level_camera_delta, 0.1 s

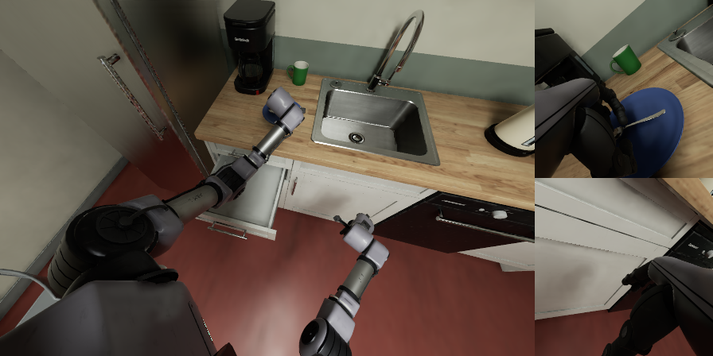R 378 798 221, 2 99 10, 81 -7 58, 96, tips 15 -12 123, 26 105 124, 5 106 125, -16 106 122, -40 102 103. L 72 543 653, 2 97 24, -11 24 -96, 10, tips 16 -29 108, 22 -64 110, 5 -44 74, -11 -40 66, -27 -38 60. Base. Camera 1519, 0 86 50, 100 0 0

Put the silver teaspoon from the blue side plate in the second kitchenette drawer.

R500500500500500500500 L520501542491500501499t500501500i500501499m500500500r500500500l500500500 B500500500
